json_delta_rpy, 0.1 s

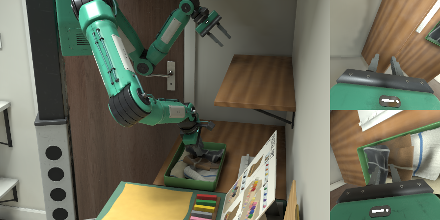R 451 -210 875, 38 31 -87, -33 -83 -44, 30. L 605 52 1244, 68 -26 -69, -72 -6 -69, 36. Base. Camera 113 -1744 1629, 12 93 -35, 99 -13 -1

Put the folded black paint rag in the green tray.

{"right": {"position": {"x": -4.4, "y": -2.8, "z": 12.2}, "rotation": {"roll": -1.3, "pitch": 0.4, "yaw": 0.0}}}
